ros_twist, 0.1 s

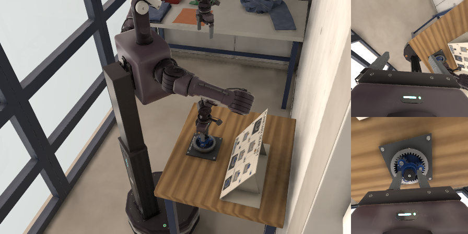R 241 -199 89, 0 0 -100, -82 -57 0, 41. L 485 162 480, 0 0 -100, 0 -100 0, 110. Base. Camera -434 -1274 1428, 31 66 -68, 87 -49 -7

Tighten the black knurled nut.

right_twist: {linear: {x: 0.000, y: 0.000, z: 0.000}, angular: {x: 0.00, y: 0.00, z: 0.00}}
right_gripper: {position: 0.020}
left_twist: {linear: {x: 0.000, y: 0.000, z: 0.000}, angular: {x: 0.00, y: 0.00, z: 0.00}}
left_gripper: {position: 0.110}
cmd_vel: {linear: {x: 0.000, y: 0.000}, angular: {z: 0.00}}
